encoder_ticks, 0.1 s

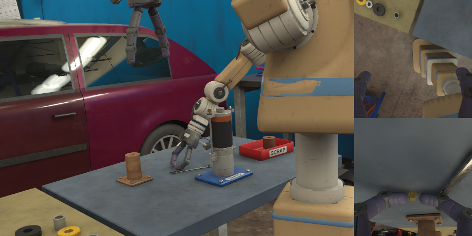R joints 74 36 -122 69 -12 6 -7, 518 -250 1, 39 41 -82, -72 69 0, 15, tips 0 -16 130, 0 16 130. L joints 159 29 -122 115 -71 54 -101, 301 239 426, 0 0 -100, 0 -100 0, 126, tips 0 75 146, 0 -74 147. Torso joints 563. Base. Camera -159 1047 470, 44 -88 -19, -90 -43 -7
2890,2456,660,2831,1910,2115,1973,15,0,-16,130,0,16,130,3852,2373,656,3361,1241,2663,896,126,0,75,146,0,-74,147,563,0,0,2048

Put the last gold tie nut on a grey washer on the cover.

2889,2455,660,2829,1911,2115,1973,9,0,-14,130,0,11,130,3853,2373,656,3361,1241,2663,896,126,0,75,146,0,-74,147,563,0,0,2048
